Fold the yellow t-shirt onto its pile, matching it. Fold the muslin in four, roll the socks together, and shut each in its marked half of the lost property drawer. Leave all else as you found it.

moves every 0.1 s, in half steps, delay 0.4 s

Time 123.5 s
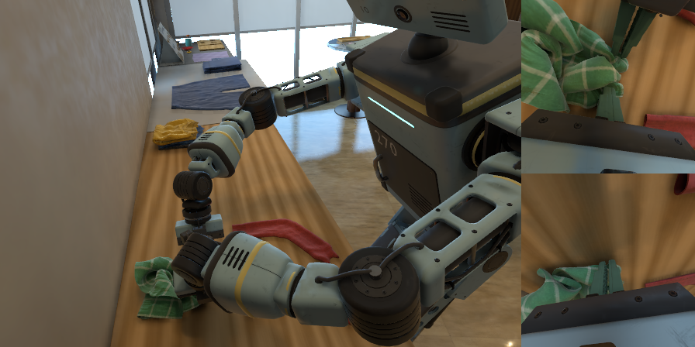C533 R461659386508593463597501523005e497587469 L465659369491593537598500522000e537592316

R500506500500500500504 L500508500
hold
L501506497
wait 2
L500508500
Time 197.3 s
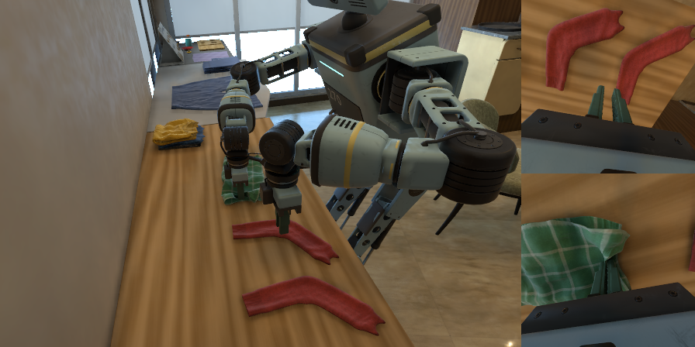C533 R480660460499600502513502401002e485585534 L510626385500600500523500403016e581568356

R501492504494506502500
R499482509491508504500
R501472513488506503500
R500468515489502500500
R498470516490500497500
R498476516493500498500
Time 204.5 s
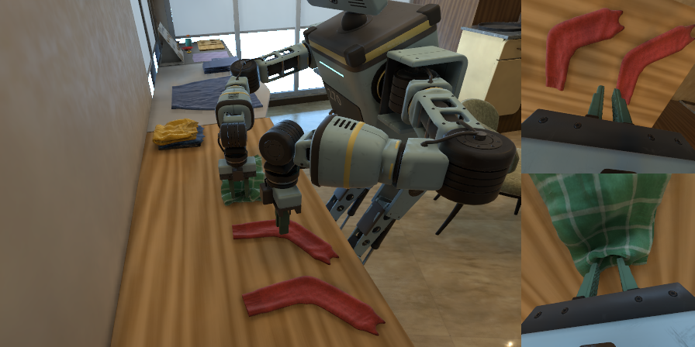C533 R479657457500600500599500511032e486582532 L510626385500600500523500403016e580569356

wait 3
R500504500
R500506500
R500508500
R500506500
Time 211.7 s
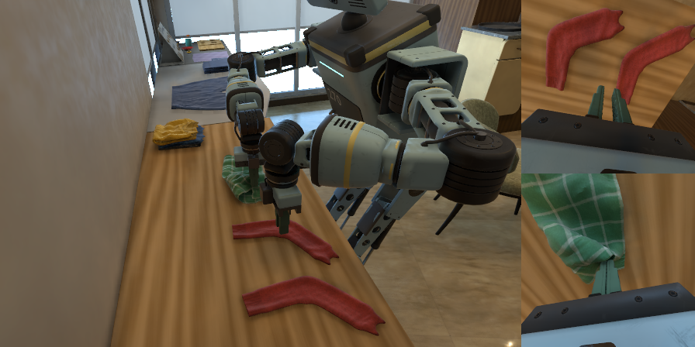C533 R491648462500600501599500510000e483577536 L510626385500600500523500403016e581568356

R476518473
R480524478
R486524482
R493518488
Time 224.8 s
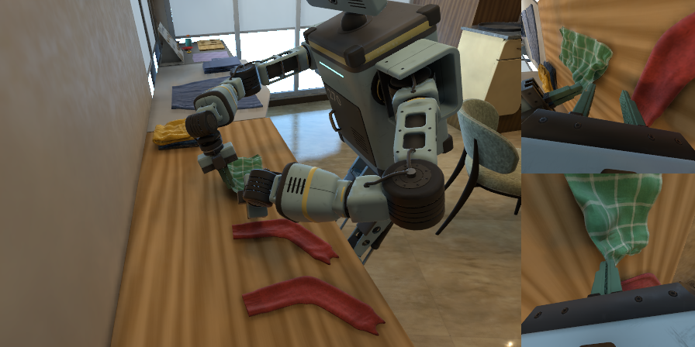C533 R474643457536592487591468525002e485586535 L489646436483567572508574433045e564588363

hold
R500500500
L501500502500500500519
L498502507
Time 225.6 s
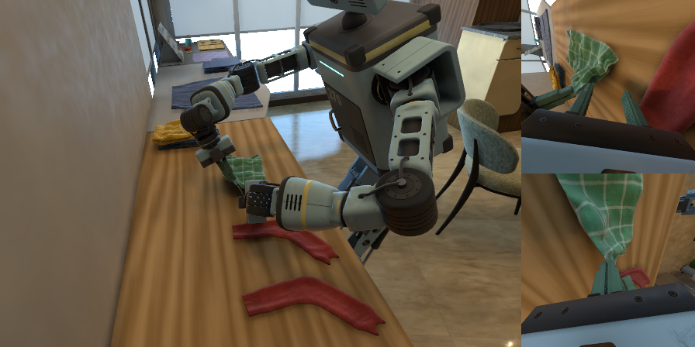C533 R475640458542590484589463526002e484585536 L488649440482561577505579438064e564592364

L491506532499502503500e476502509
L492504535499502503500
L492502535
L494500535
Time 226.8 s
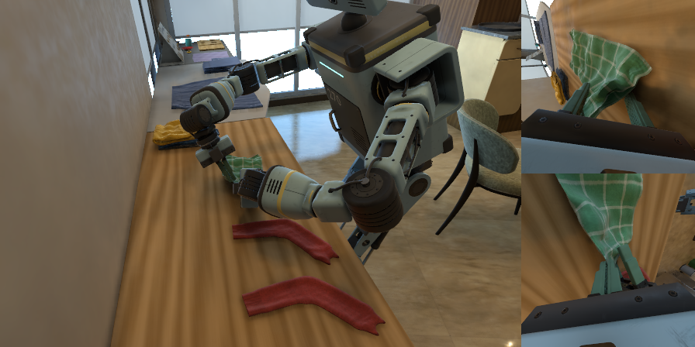C533 R475640458542589484589463526002e484585536 L484651460482562577501578438064e551596372

hold
L500500500500500500493
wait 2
L500500500500500500493
hold
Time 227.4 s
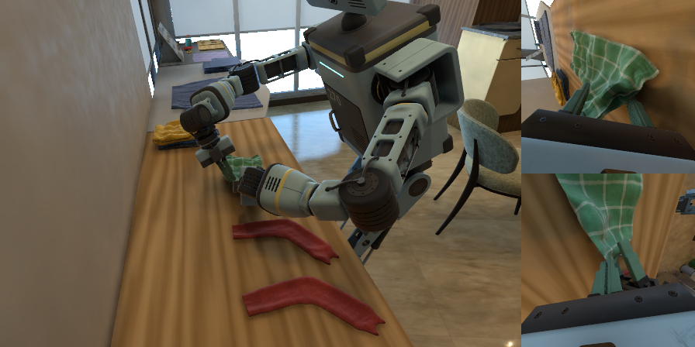C533 R475640458542589484589463526002e484585537 L484651462482562577501578438064e550596372

L500500500500500500493
hold
L500500500500500500493
hold
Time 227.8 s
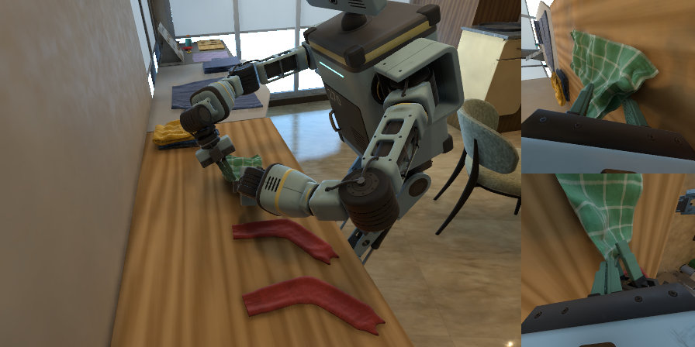C533 R475640458542589484589463526002e484585537 L483651462482562577501578438050e550596372

L500500500500500500493
hold
L500500500500500500493
hold
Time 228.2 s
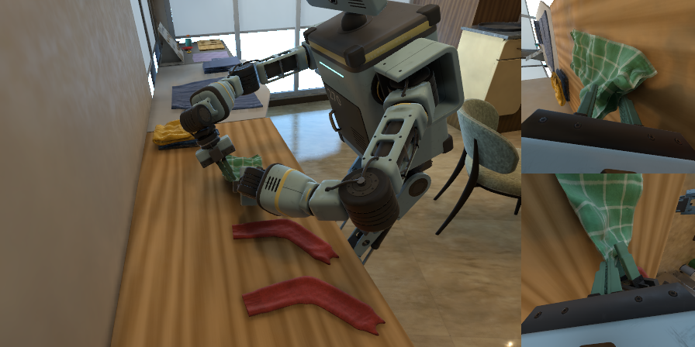C533 R475640458542589484589463526002e484585537 L484651462482562577501578438036e550596372

L500500500500500500493
hold
L500500500500500500495
hold
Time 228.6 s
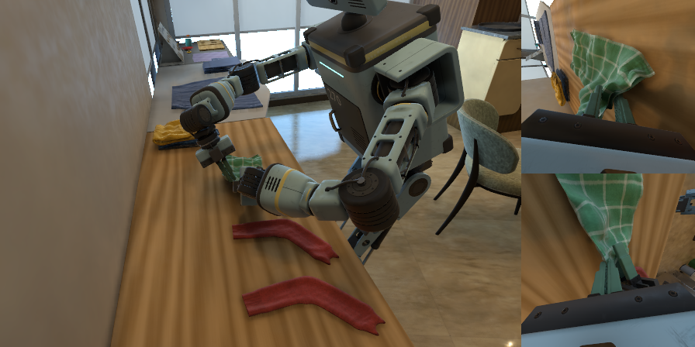C533 R475640458542589484589463526002e484585537 L484651462482562577501578438022e550596372

L500500500500500500497
hold
L500500500500500500497
hold
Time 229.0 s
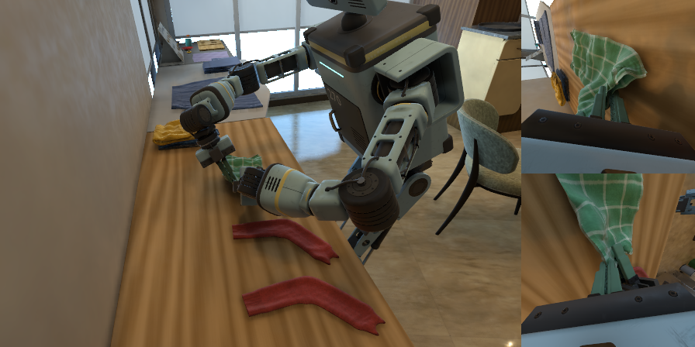C533 R475640458542589484589463526002e484585537 L484651462482562577501578438010e550596372

hold
hold
hold
L500500500500500500504
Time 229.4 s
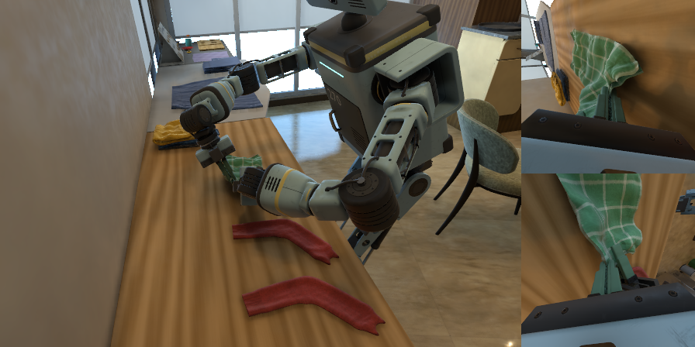C533 R475640458542589484589463526002e484585537 L483651462482562577501578438002e550596372

hold
hold
hold
hold
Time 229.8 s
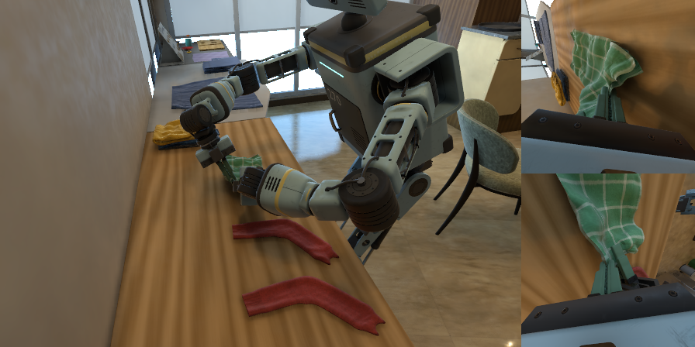C533 R475640458542589484589463526002e484585537 L484651462482562577501578438002e550596372

hold
R496504500
R492510501
R489514500501500497500
R485518500
R482520498
R482520498501500497500
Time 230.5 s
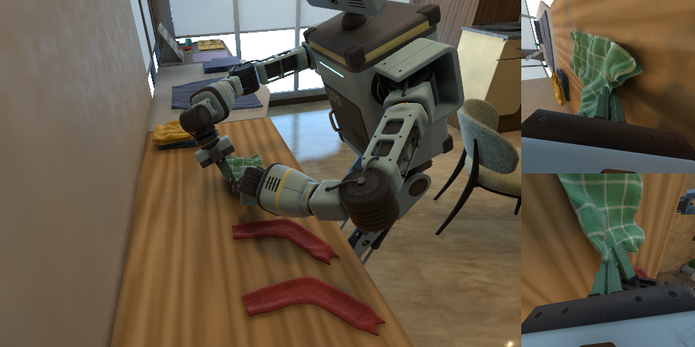C533 R474641458542589484589462526002e484585536 L484651462482562577501578438002e550596372

R487516499
R489510500
R492504501
hold
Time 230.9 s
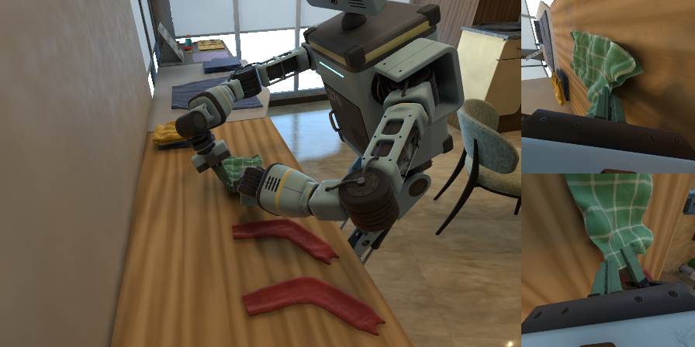C533 R471645458544589484588461526002e486587533 L483651462482562577501578438002e550596372

hold
R500500500500500500500
hold
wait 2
R500500500500500500500
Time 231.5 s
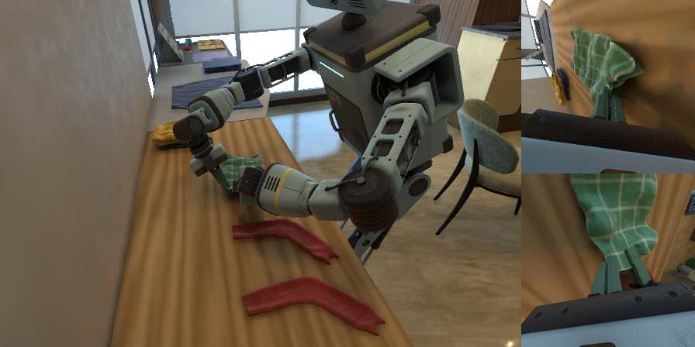C533 R470647457545588485587459526002e488588529 L483651462482561577501578438002e550596372

hold
hold
hold
hold
R500500500
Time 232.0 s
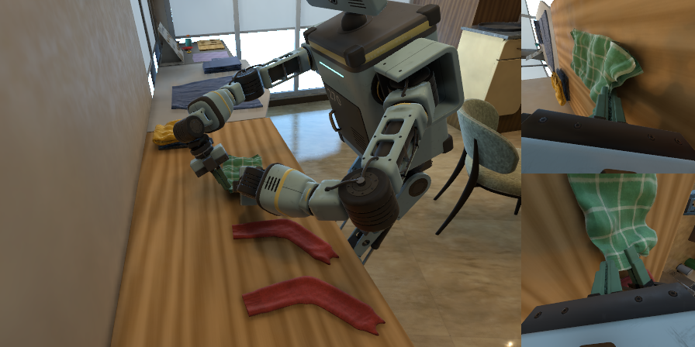C533 R471647457546588485587459527002e488588529 L483651462482562577501578438002e550596372

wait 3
R500500500500500500522
hold
R500500500
hold
hold
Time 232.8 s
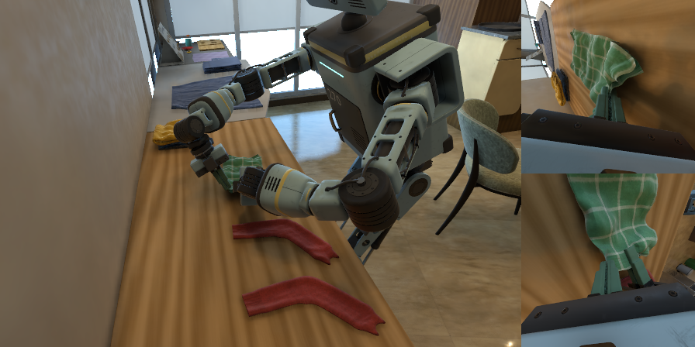C533 R471647457546588485587459527010e488588529 L484651462482562577501578438002e550596372

hold
R482484503500502504500
R462468508500502506500
R459450516501504508500
R468442523504508509500
R479448534507518512500
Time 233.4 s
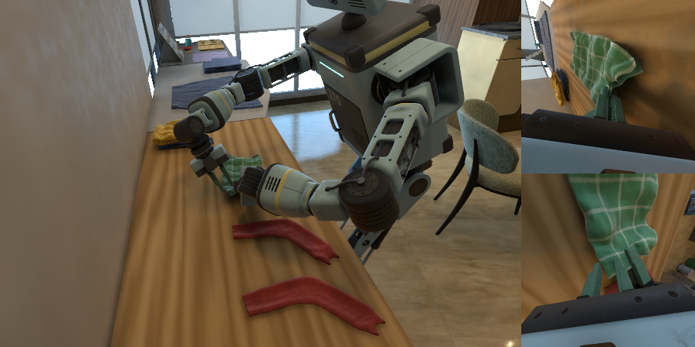C533 R470647457546588485587459527024e487588529 L484651462482562577501578438002e550596372

R489460543510524513500
R494464556511528513500e474470581
R496462566513528512500e480464585
R496464577513528512500e485468588
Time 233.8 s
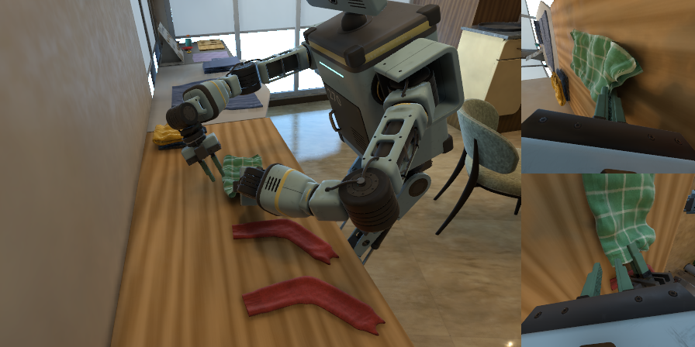C533 R463637460540590484591464523024e485582533 L483651462482561577501578438002e550596372

R496468583513528512500e491472587
R498474582511528511500e497474585
R498480578510528509500
R500488566509530505500
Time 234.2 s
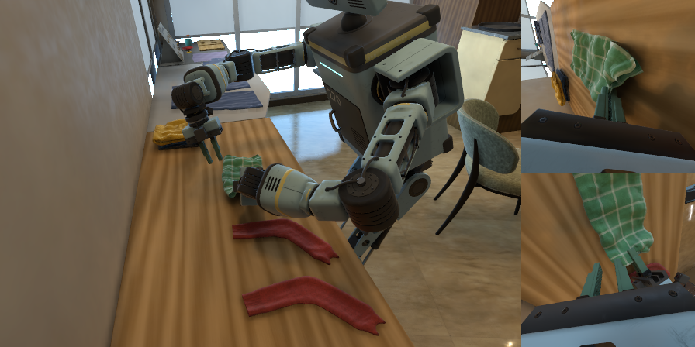C533 R461629472527595485596473501024e480576550 L483651462482562577501578438002e550596372

R503490557508534503500
R503492552507534502500
R506492554505532502500
R509494561505534502500
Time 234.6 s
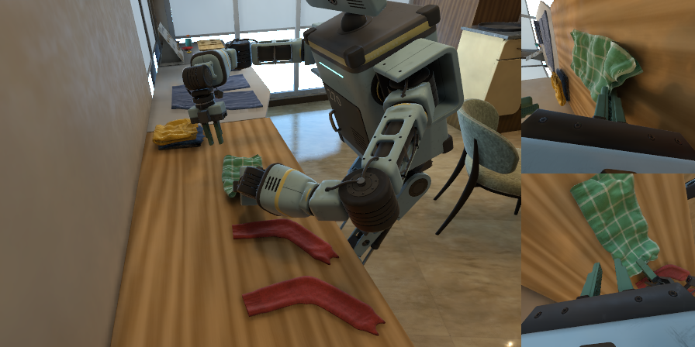C533 R460623492515598489596483476024e479570572 L484651462482562577501578438002e550596372

R510494565505534502500e517486560
R511494567507534502500
R513492570507534502500
R514494574505534502500
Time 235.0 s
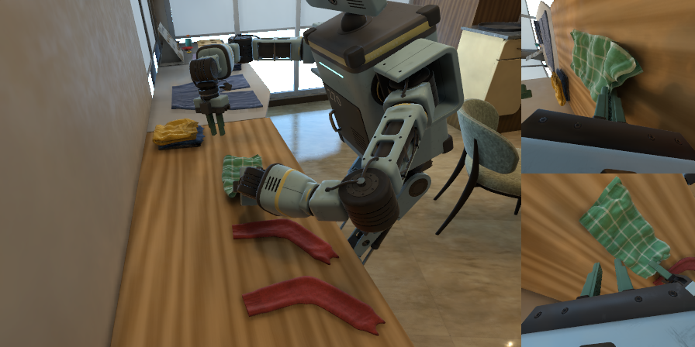C533 R461621502510599490588486454024e481569581 L483651462482562577501578438002e550597372

R515494576505532502500
R518494579505532502500
R519494581505534502500e543490565
R518496583507534502500
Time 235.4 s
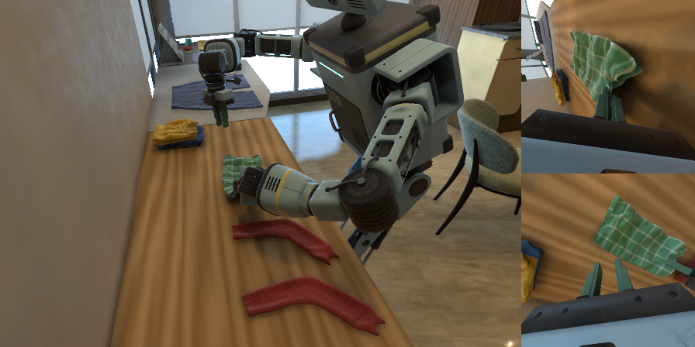C533 R464619519506600493571491430024e487566598 L483651462482561577501578438002e550597372

R518498585507534502500
R519500587505534502500
R520496584505532502500
R517496571505526502500
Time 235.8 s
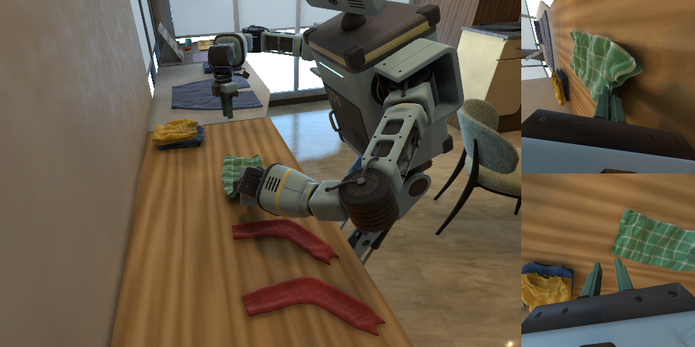C533 R468618536502600495551495414024e496565613 L483651462482562577501578438002e550596372

R511498549503518501500
R506500526502510499500
hold
hold
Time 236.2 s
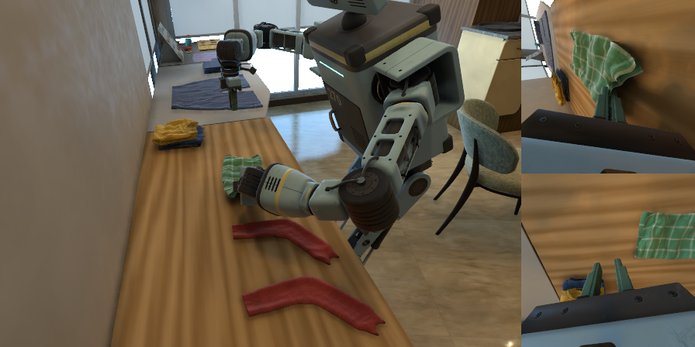C533 R472618555499600499528499404024e508566625 L484651462482562577501578438002e550596372

hold
L502496493497500497500
L500492485496498495500
L501486474493496492500
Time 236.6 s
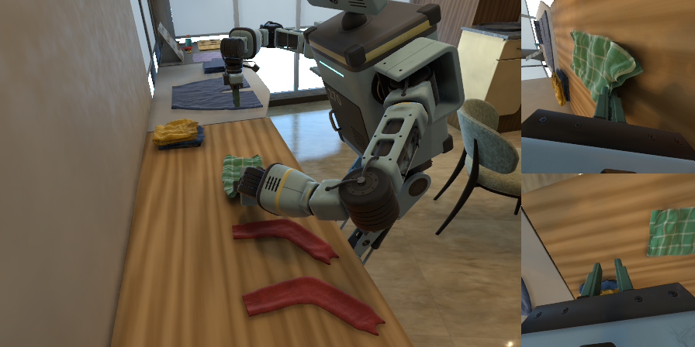C533 R473618560499600500522500402024e511566627 L483651462482562577501578438002e550596372

L503484469489496489500
L505480468489498487500
L505480468489498487500
L503478469486498491500
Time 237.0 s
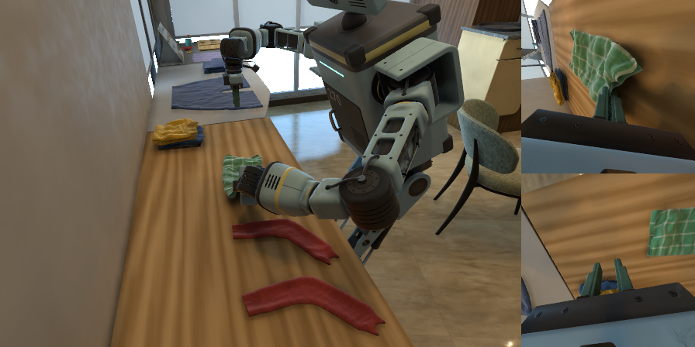C533 R473618560499600500522500402024e511566627 L484650459483564575503577436002e550594371

L503478469480498493500
L504478471476500494500
L504478471473502496500
L504476471473502496500
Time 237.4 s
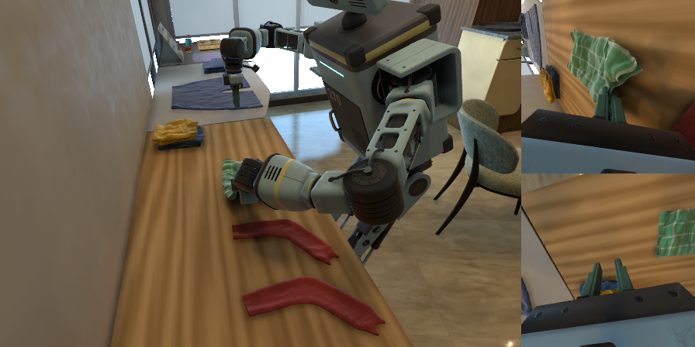C533 R473618560499600500522500402024e511566627 L484646452487571569511570429002e550587369

L506476472474502495500
L506480476479500495500
L502484484483500496500
L501492491
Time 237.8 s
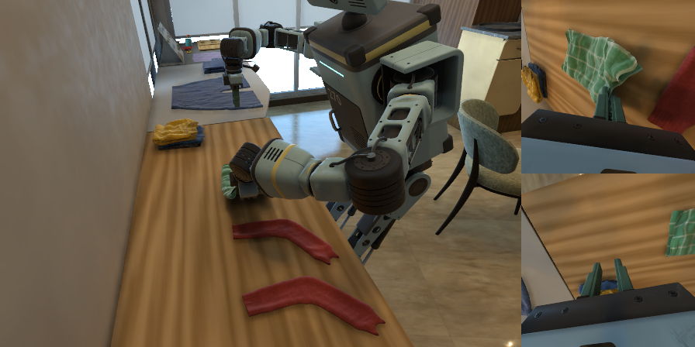C533 R473618560499600500522500402024e511566627 L485641446490583555513555418002e549580368

hold
hold
R500500500
hold
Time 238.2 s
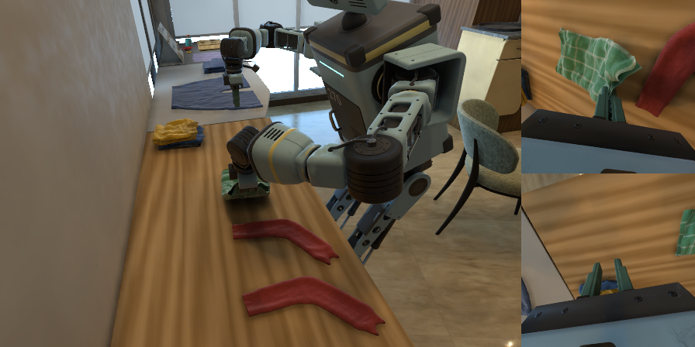C533 R473618560499600500522500402024e511566627 L486637441493590542515543411002e547575369

L500500500498500501500
L501498491494500500500
L504494483488500498500
L506492476483500496500e494476500
Re500494500 L504490473477500496500
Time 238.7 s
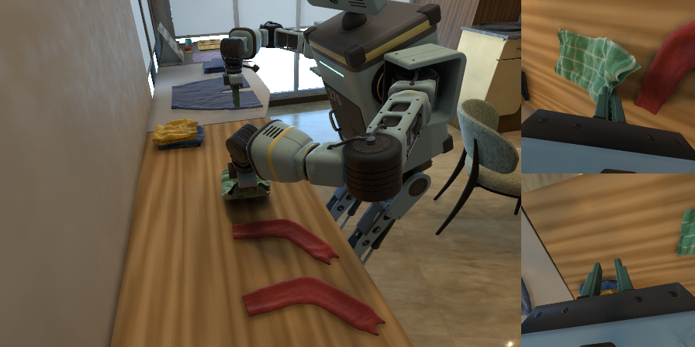C533 R473618560499600500522500402024e511566627 L486637441493591542515542411002e547575369

L502490478473500496500
L499490487471500496500
L501496497470500495500
L498494507473500496500
